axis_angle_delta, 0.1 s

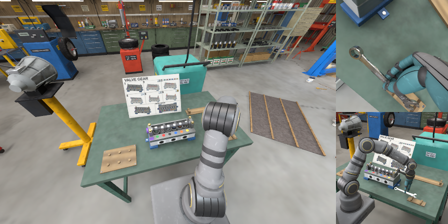R 327 -260 57, -62 1 -79, 79 0 -62, 0, tips 12 33 105, 19 45 105, 5 45 105. Base. Camera 19 139 652, 70 -18 -70, -24 -97 0

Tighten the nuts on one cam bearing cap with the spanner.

position: 0.0 0.1 0.0; thumb: 0.2 1.5 -0.6; index: -0.1 -0.7 -0.3; middle: 0.0 -0.6 -0.3
base: 0.0 3.4 0.0
